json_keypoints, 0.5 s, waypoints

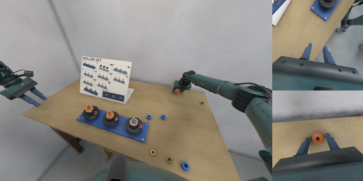R 650 -450 19, 41 -12 -91, -30 -95 -1, 55. L 540 439 146, -3 -34 -94, -100 9 0, 38. Base. Camera 115 -14 490, 78 -12 -61, -16 -99 0
{"right": {"points": [601.3, -435.9, 128.1, 661.5, -414.0, 20.0, 639.0, -485.6, 19.0]}, "left": {"points": [543.2, 479.1, 259.1, 511.0, 441.3, 146.1, 568.3, 436.1, 146.2]}, "base": [0.0, 0.0, 0.000]}

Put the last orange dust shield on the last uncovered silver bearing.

{"right": {"points": [601.1, -436.1, 125.5, 655.4, -433.3, 17.1, 644.9, -466.8, 16.6]}, "left": {"points": [543.2, 479.2, 259.0, 511.0, 441.4, 146.0, 568.3, 436.2, 146.1]}, "base": [0.0, 0.1, 0.000]}
